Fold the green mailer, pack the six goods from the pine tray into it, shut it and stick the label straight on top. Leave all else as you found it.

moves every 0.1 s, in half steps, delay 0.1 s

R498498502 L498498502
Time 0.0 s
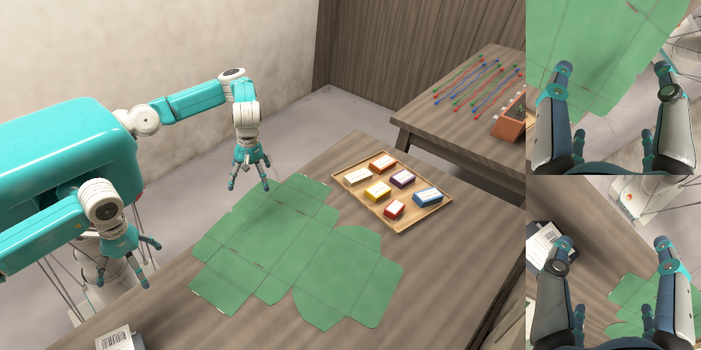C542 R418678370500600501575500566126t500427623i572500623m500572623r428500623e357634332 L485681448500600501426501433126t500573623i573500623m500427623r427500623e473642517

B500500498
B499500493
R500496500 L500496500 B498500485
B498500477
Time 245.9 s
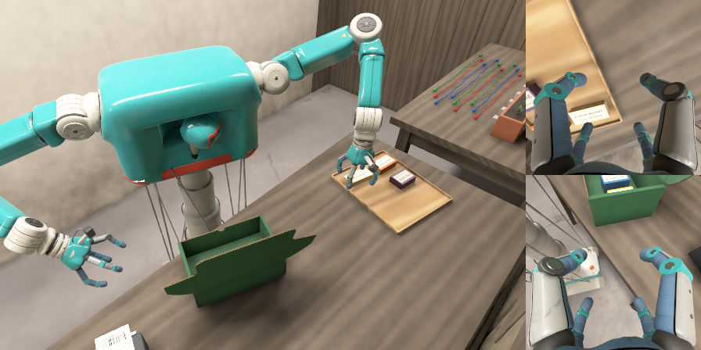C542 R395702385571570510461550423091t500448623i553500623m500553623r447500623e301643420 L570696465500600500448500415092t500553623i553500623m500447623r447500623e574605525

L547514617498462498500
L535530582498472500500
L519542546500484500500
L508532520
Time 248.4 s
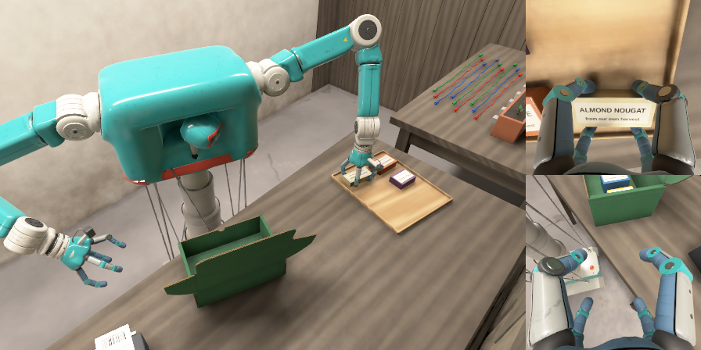C542 R395702385571570510461550423091t500448623i553500623m500553623r447500623e301643420 L578720488500600500470500404068t500543624i540500623m500461623r460500623e573605528

Lt500487498i490500498m500509498r508500498
Lt500479497i480500495m500518495r517500496
Lt500478495i474500492m500525492r524500493
Lt500484497
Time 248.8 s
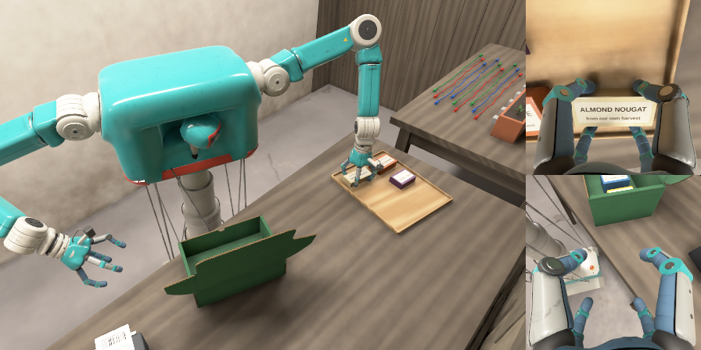C542 R395702385571570510461550423091t500448623i553500623m500553623r447500623e301643420 L578720488500600500470500404066t500542623i540500623m500463623r463500623e573605528

Li475500493
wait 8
L500480500
L500458500i476499493r520499494
L498434500i476499493r520499494
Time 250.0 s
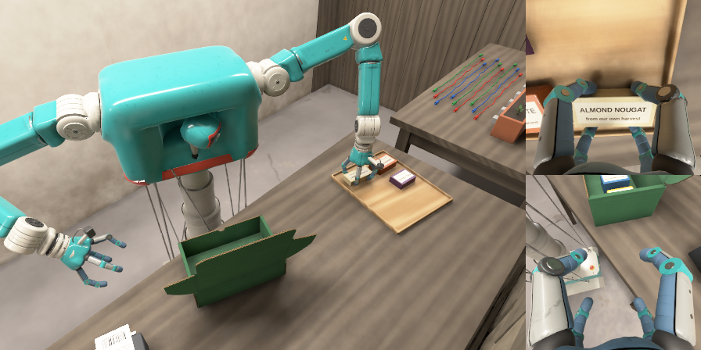C542 R395702385571570510461550423091t500448623i553500623m500553623r447500623e301643420 L578718488500600500471500404062t500539623i538500623m500464622r465500622e573604528

L498416498i476498493r520498494
L498410496i476498493r520498494
L494414486500504500500i476498493r520498494e462446512
L481436450500520500500i476498493r520498494
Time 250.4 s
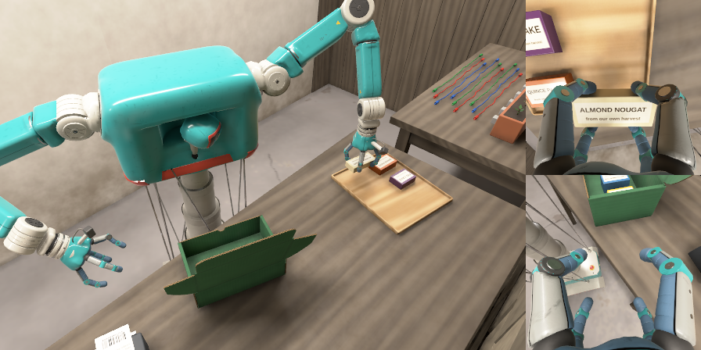C542 R395702385571570510461550423091t500448623i553500623m500553623r447500623e301643420 L578701487500600500470500405062t500539623i538500623m500464622r465500622e566590529

L465462410500534502500i476498493r520498494
L457482385502542502500i476498493r520498494
L455492379502546502500i476498493r520498494
L451496379500546500500i476498493m501523493r520498494
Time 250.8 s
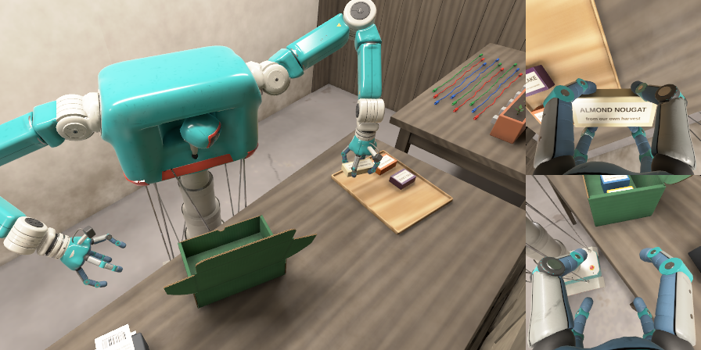C542 R395702385571570510461550423091t500448623i553500623m500553623r447500623e301643420 L570693467500600501446500416062t500539623i538500623m500464622r465500622e569595528

L445498381500548500500i476498493m501523493r520498494e555632429
L431498389500548500500i476497493m501523493r520497494e539618406
L415498401500548500500i476497493m501523493r520497494
L401500415500548500500i476497493m501523493r520497494
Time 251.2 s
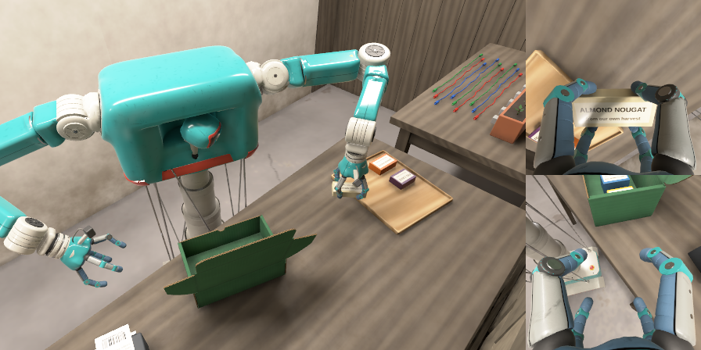C542 R395702385571570510461550423091t500448623i553500623m500553623r447500623e301643420 L557693442500600500420500441062t500539623i538500623m500464622r465500622e580622512

L393498425500548500500i476497493m501523493r520497494
L387498431500548500500i476497493m501523493r520497494
L385498433500546502500i476497493m501523493r520497494
L385498437500546502500i476497493m501523493r520497494
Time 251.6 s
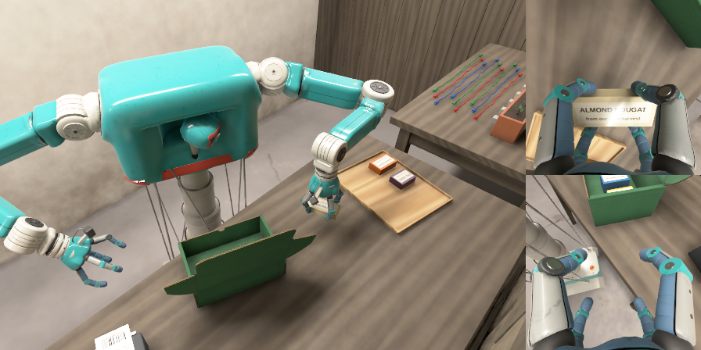C542 R395702385571570510461550423091t500448623i553500623m500553623r447500623e301643420 L533693425500600500404500473062t500539623i538500623m500464622r465500622e579639486

L385498441500546500500i476497493m501523493r520497494
L383498441498546500500t500485496i476497493m501523493r520497494
L381498443498546502500i476496493m501523493r520496494
L381498443500546500500i476496493m501523493r520496494
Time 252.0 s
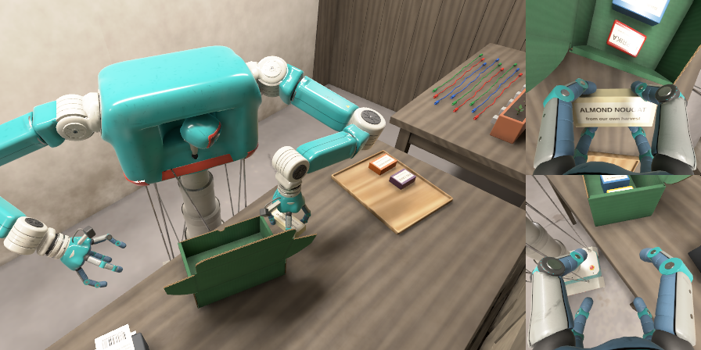C542 R395702385571570510461550423091t500448623i553500623m500553623r447500623e301643420 L508693412500600500400500508062t500539623i538500623m500464622r465500622e567647460

L389504447500544500500i476496493m501523493r520496494
L420530463498532500500i476496493m501523493r520496494
L456558479498518502500i476496493m501523493r520496494
L484570494i476496493m501523493r520496494
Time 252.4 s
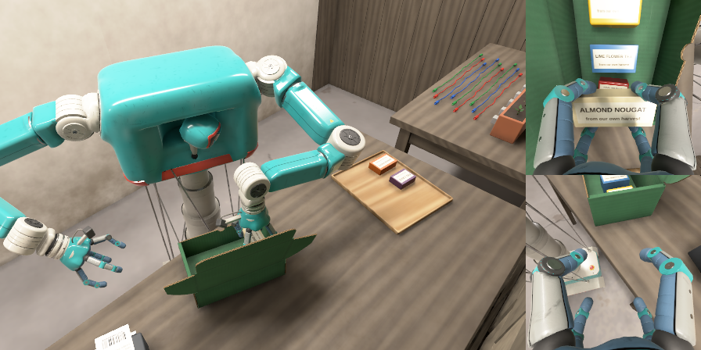C542 R395702385571570510461550423091t500448623i553500623m500553623r447500623e301643420 L487698402500600500407500536062t500539623i538500623m500464622r465500622e550649441

L496566500i476496493m501523493r520496494
L500550500500500500500i475496493m501523493r520496494
L502534502t500489498i481497495m501518495r515497496
L502516502t500496499i493499499m500506499r505499499
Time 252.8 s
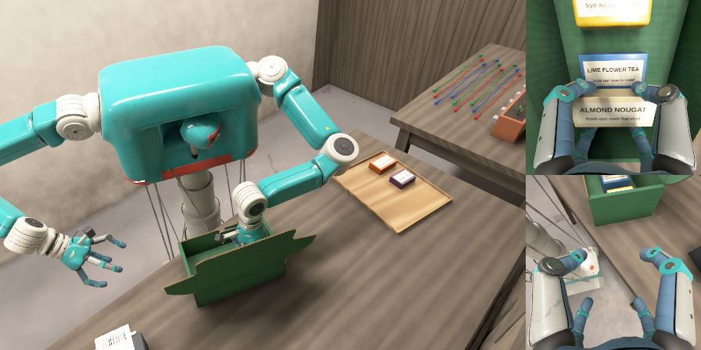C542 R395702385571570510461550423091t500448623i553500623m500553623r447500623e301643420 L486710401500600500407500537062t500539623i538500623m500464622r465500622e547656442

Lt500501500i501500500m500499500r499500500
Lt500502500i502500500m500498500r498500500
Lt500503500i503500500m500497500r497500500
Lt500504500i504500500m500496500r496500500
Lt500505500i506500500m500492500r492500500
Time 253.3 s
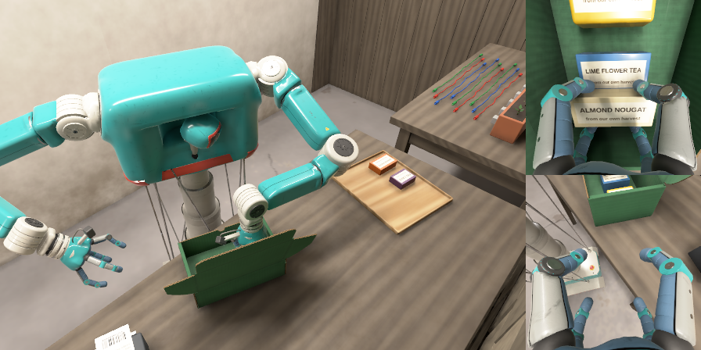C542 R395702385571570510461550423091t500448623i553500623m500553623r447500623e301643420 L486712402500600500407500537069t500543623i541500623m500461623r461500622e547657442

hold
Lt500501500i502500500m500496500
hold
hold
hold
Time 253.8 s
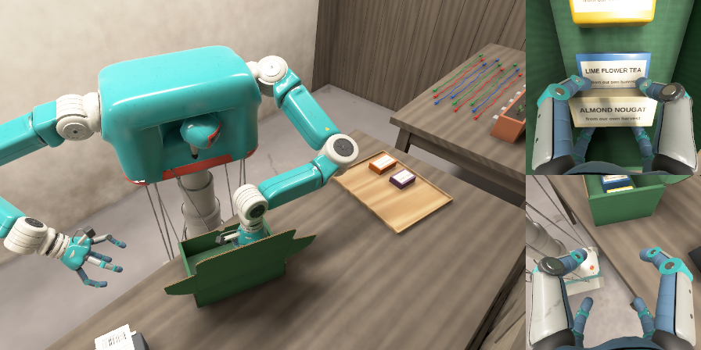C542 R395702385571570510461550423091t500448623i553500623m500553623r447500623e301643420 L486712402500600500407500537078t500546623i546500623m500454623r454500622e547657442

hold
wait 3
L498460502
L502424504
L522414516
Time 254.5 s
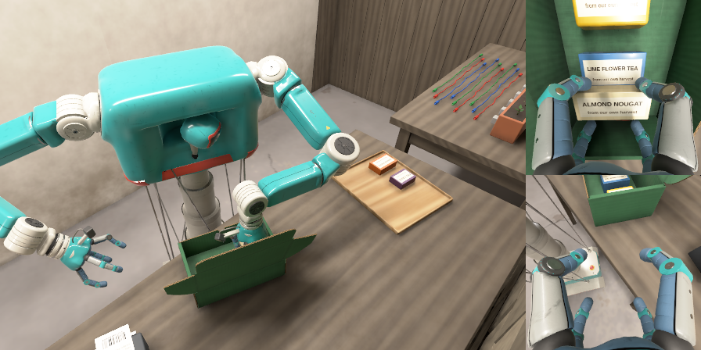C542 R395702385571570510461550423091t500448623i553500623m500553623r447500623e301643420 L486707402500600500407500537078t500546623i546500623m500454623r454500622e548655442

L542424532500496500500t500503500i503500500m500497500r497500500
L558450537500490500500
L566474537500484500500t500503500i504500500m500496500r496500500
L566490533502480500500t500503500i504500500m500496500r496500500
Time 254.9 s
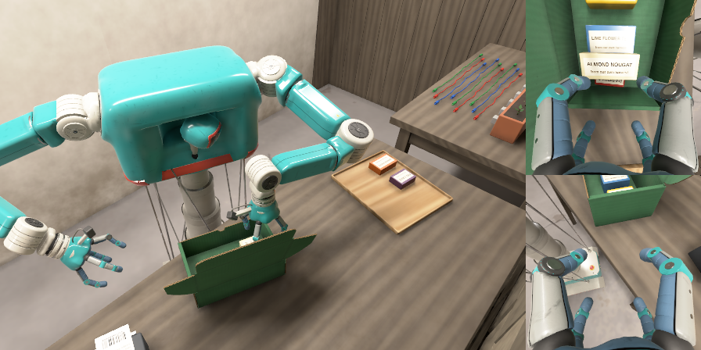C542 R395702385571570510461550423091t500448623i553500623m500553623r447500623e301643420 L496694408500600499405500533083t500548623i548500623m500452623r452500622e556647446

L562496531502478500500t500503500i504500500
L560496527500478500500t500504500i505500500m500495500r496500500
L562496527500480500500i503500500m500497500
L564496529500478498500t500505500i505500500m500495500r495500500
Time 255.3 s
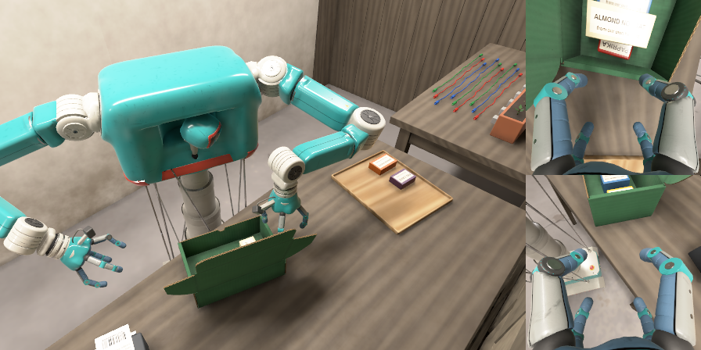C542 R395702385571570510461550423091t500448623i553500623m500553623r447500623e301643420 L508693413499600500402500519089t500552623i552500623m500449623r449500623e567645458

L568496529500476498500t500503500i502500500m500497500r497500500
L582496529500472500500t500505500i505500500m500495500r494500500
L598496529500468500500t500502500i502500500m500498500r498500500
L614496525500464500500t500504500i504500500m500496500r496500500
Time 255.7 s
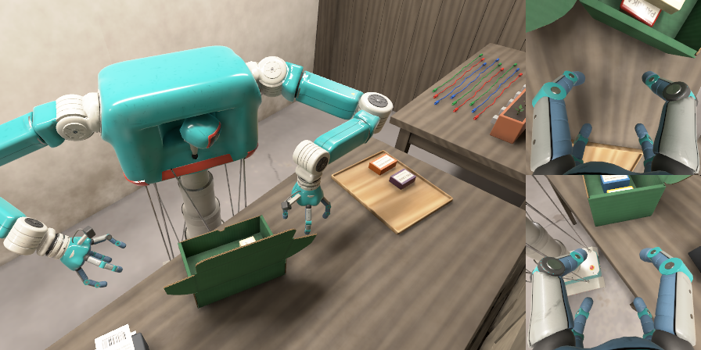C542 R395702385571570510461550423091t500448623i553500623m500553623r447500623e301643420 L527693420500600500400500497100t500557623i556500623m500444623r443500623e575642472

L624496517500462500500i503500500
L628496512500460500500
L628496512500460500500
L630496514498458498500
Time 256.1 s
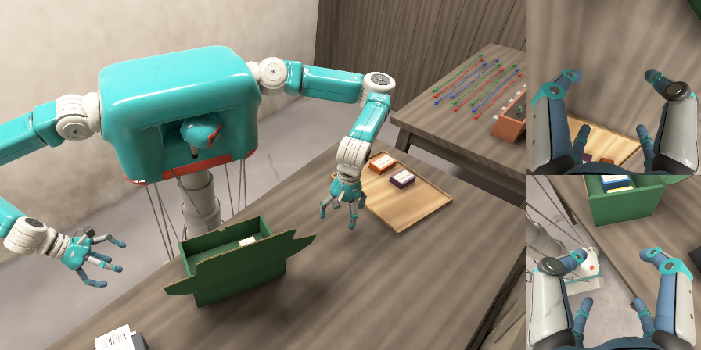C542 R395702385571570510461550423091t500448623i553500623m500553623r447500623e301643420 L554693423499600500405500468106t500560623i559500623m500441623r441500623e580635490

L628496520498458498500
L620498539500458500500
L609502563500456500500
L591504585500456498500
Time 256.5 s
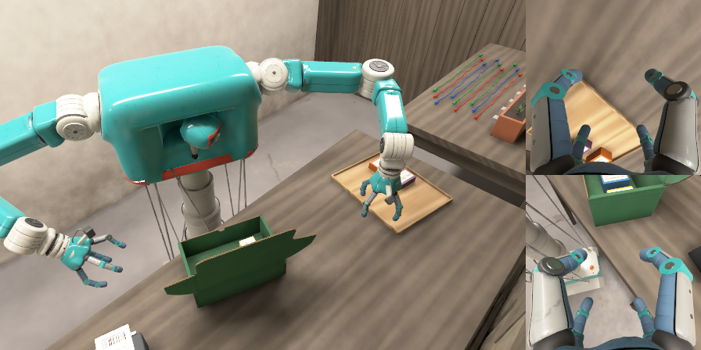C542 R395702385571570510461550423091t500448623i553500623m500553623r447500623e301643420 L578693428499600500418499443106t500560623i560500623m500441623r441500623e581629500

L577504601500458498500
L567504609498460498500
L567504611498460498500
L567504611500460500500
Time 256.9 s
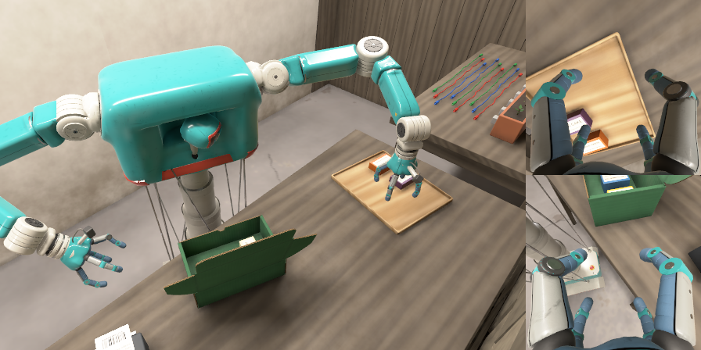C542 R395702385571570510461550423091t500448623i553500623m500553623r447500623e301643420 L596695449500600500440500420106t500560623i560500623m500441623r441500623e579619516

L567506611500460500500
L565508611500460498500
L563510607500462498500
L545526575500472500500
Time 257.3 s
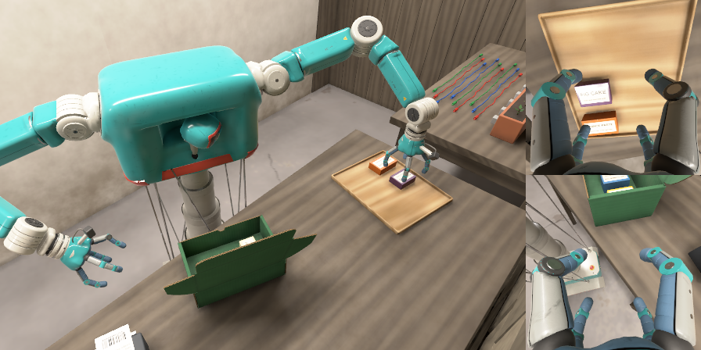C542 R395702385571570510461550423091t500448623i553500623m500553623r447500623e301643420 L612698476500600500471500404106t500560623i560500623m500441623r441500623e574607525

L526540540500486500500
L510530516
L502508506500498500500
hold
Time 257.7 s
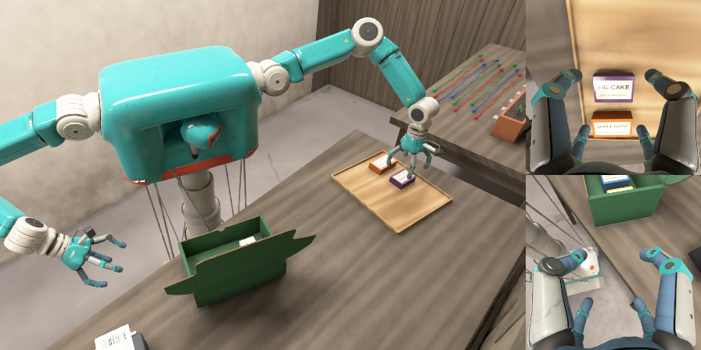C542 R395702385571570510461550423091t500448623i553500623m500553623r447500623e301643420 L618704484500600500481500402106t500560623i560500623m500441623r441500623e574608526

L498498500
L500504498
L498526498
L498546500
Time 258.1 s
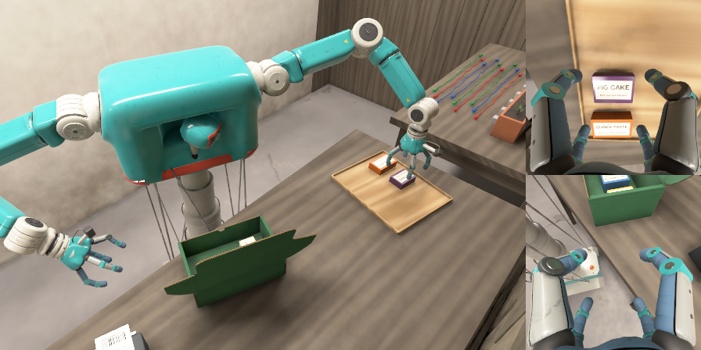C542 R395702385571570510461550423091t500448623i553500623m500553623r447500623e301643420 L617705484500600500482500402106t500560623i560500623m500441623r441500623e575609526

L498552502
L500546502
L500538500
L500532500
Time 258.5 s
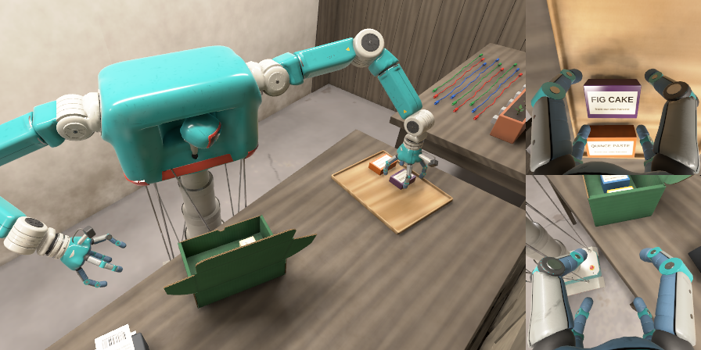C542 R395702385571570510461550423091t500448623i553500623m500553623r447500623e301643420 L617716484499600500481499402106t500560623i560500623m500441623r441500623e577616525

L500518500
hold
hold
Lt500493500i496500500m500505500r505500500
Lt500486500i488500500m500513500r513500500
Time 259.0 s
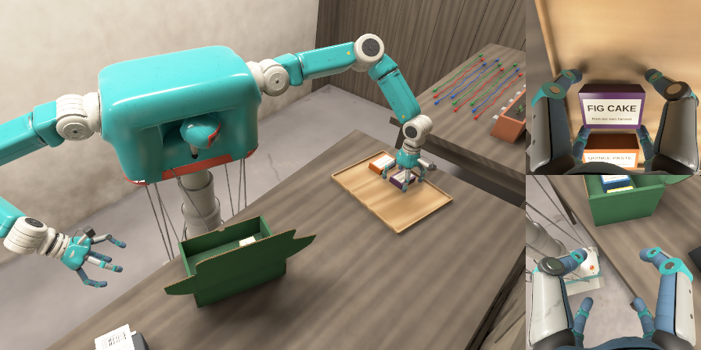C542 R395702385571570510461550423091t500448623i553500623m500553623r447500623e301643420 L617720484500600500481499402106t500560623i559500623m500441623r441500623e577620525

Li488500500r513500500
Li488500500m500512500r513500500
Lt500497500i495500500m500505500r506500500
Lt500509500i495500500m500505500r501500500
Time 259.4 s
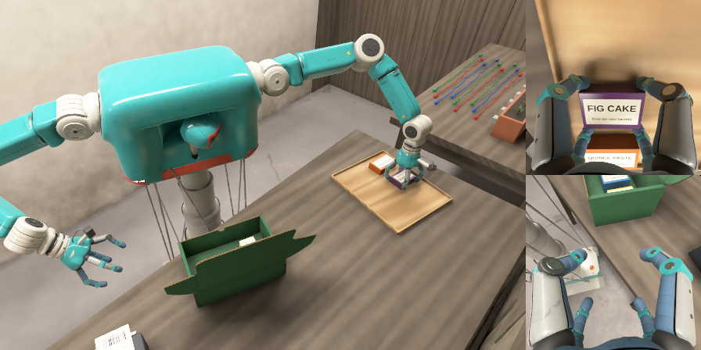C542 R395702385571570510461550423091t500448623i553500623m500553623r447500623e301643420 L617720484500600500481499402080t500547623i547500623m500454623r454500623e577620525

Lt500502501i491500500m500509500r509500500
Lt500494500i481500498m500518498r519500498
Lt500484499i474500495m500526495r526500495
Lr522500495
Li474500494m500524494
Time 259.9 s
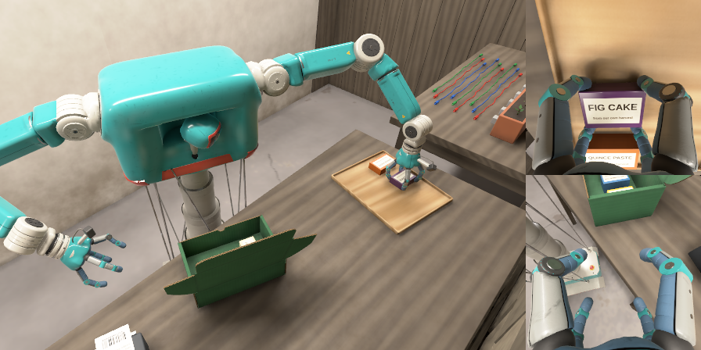C542 R395702385571570510461550423091t500448623i553500623m500553623r447500623e301643420 L617720484500600500481500402079t500549624i546500623m500457623r459500623e577620525

hold
Li475500495
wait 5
L500478502
L498456500
L498432500
L498416498
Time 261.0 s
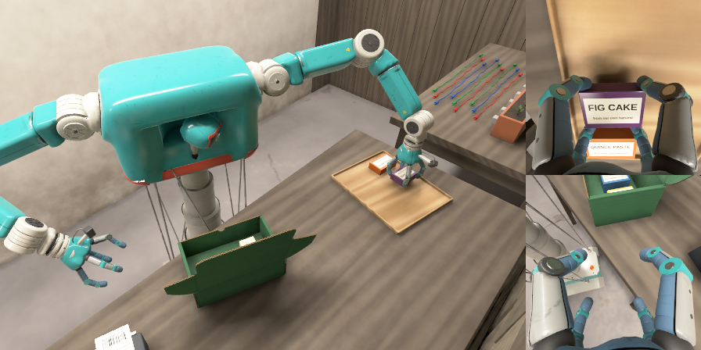C542 R395702385571570510461550423091t500448623i553500623m500553623r447500623e301643420 L617714484500600500482500402078t500549623i546500623m500457623r459500623e577616525

L496410496
L488416484500504500500i475499495m501523495r521499495
L465440448500516500500i475499495m501523494r521499495
L443466411500528502500i475499495m501523494r521499495
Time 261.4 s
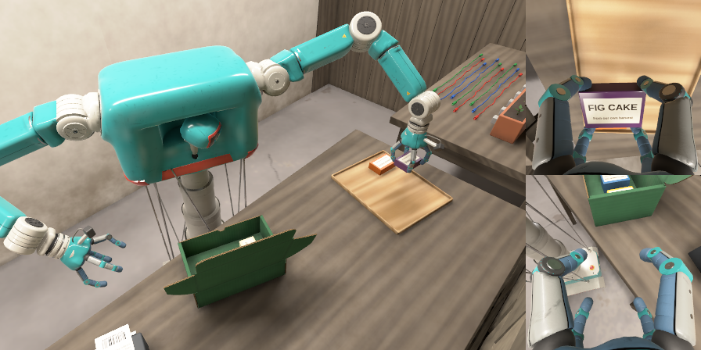C542 R395702385571570510461550423091t500448623i553500623m500553623r447500623e301643420 L615696481500600500479500402078t500549623i546500623m500457623r459500623e573604526

L431486393502534502500i475499495m502523494r521499495
L429496389502536500500i475499495m502523495r521499495
L427498389500538500500i475499495m502523495r521499495
L427498389500538502500i475499495m502523495r521499495
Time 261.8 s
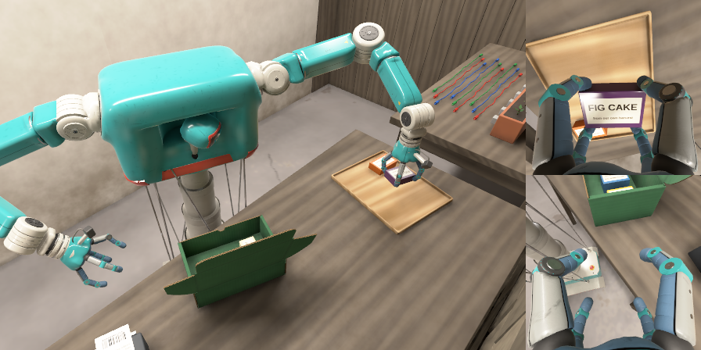C542 R395702385571570510461550423091t500448623i553500623m500553623r447500623e301643420 L600693458500600500454500411078t500549623i546500623m500457623r459500623e576611523

L427498389500536502500i475499495m502523495r521499495e523572426
L421498391500536500500i475499495m502523494r521499495e517558420
L407498407498538500500i475499495m502523494r521499495e509548424
L393498429500540500500i475499495m502523495r521499495
